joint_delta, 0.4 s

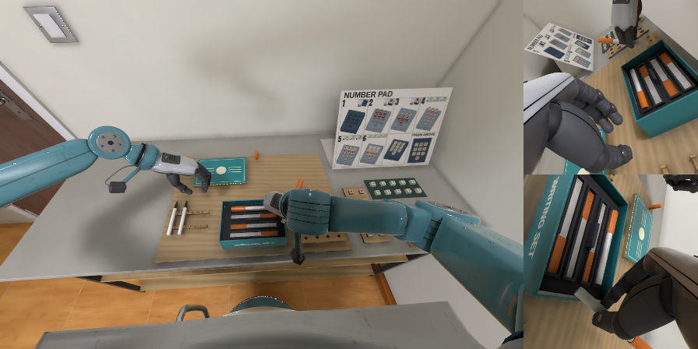R joints 49 29 -74 132 17 -101 18, 374 -93 922, 27 -46 -85, 61 76 -22, 0, tips 16 36 124, 16 57 125, 6 45 63. L joints 69 56 -76 104 105 -52 -41, 439 166 954, -5 -13 -99, -22 97 -11, 26, tips 15 -26 124, 24 -67 125, 7 -67 125. Torso joints 341. Base. Camera 132 -4 1391, 62 -4 -78, -6 -100 0

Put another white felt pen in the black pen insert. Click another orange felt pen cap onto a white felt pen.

R474392557429518405616500t501512496i502489496m500500500 L439566561458628451249499t500499500i500500500m500500500
